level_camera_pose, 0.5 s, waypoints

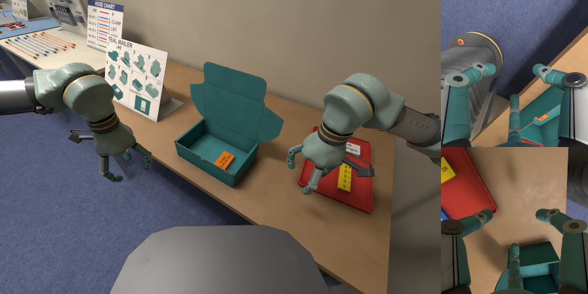R 238 417 279, 0 100 0, -99 0 -16, 76, tips 0 -46 147, 40 23 147, -40 23 147. L -255 412 307, 0 100 -1, -51 1 86, 66, tips 0 41 146, 36 -21 147, -35 -20 147. Base. Head -1 47. Camera 1340, 0 73 68, 100 0 0
R560604320500600500401500484076t500500500i500500500m500500500 L436603327500600499449501586066t500500500i500500500m500500500 B500500500 E500500

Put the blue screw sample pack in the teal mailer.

R596610357500600500413500548076t500501500i499500500
